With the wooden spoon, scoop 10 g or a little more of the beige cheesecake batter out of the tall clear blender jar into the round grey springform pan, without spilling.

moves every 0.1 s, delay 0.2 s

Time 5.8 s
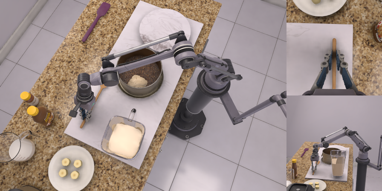C572 R433746305483591462409500541011

R507466491496496502500
R511458484493495503500
R514455480491493504500
R517454478490492504500
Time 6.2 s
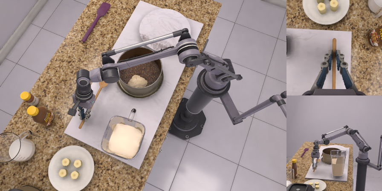C572 R435735302482589457407500538011

R518453477489491504500
R518454476490491504500
R517455476493490504500
R516455476495490504500
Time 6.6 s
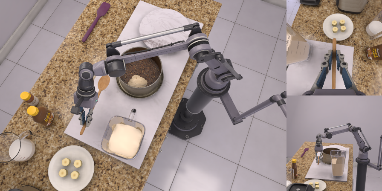C572 R442715292484580442404499526011

R516455475497490504500
R516457472499490505500
R516459470501490505500
R521465468502489504500
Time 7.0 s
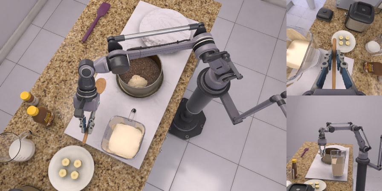C572 R450695282488576436401494512011

R527472466503487504500
R533481465505486502500
R538488465506485501500
R541495466506485500500
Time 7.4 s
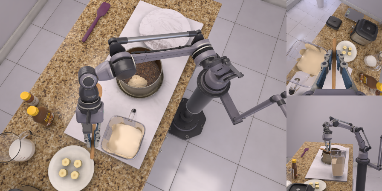C572 R461681268495578437401488493011

R543499468506485499500
R545503470507485498500
R546506472508485498500
R546508474508485499500
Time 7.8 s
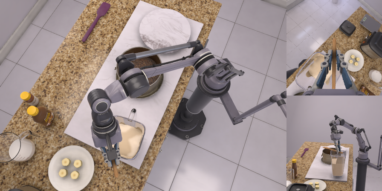C572 R479679254508583445405490470011

R546508475508485500500
R545508477508485500500
R542508480508486500500
R532506486506489500500
